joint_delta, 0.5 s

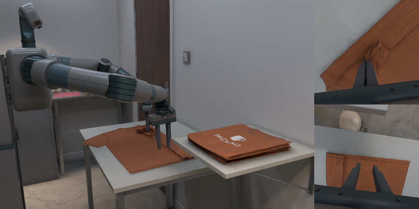R joints 82 54 -97 98 81 -74 -45, 616 -361 902, 5 0 -100, -100 0 -5, 40. L joints 86 14 -116 64 -81 63 16, 723 111 838, 0 0 -100, -53 -85 0, 3. Torso joints 776. Base. Camera 61 -1531 1411, 40 89 -23, 91 -41 -1

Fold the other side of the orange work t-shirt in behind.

R505500496501503500500500 L547535489610498504453497 T497 B500500500
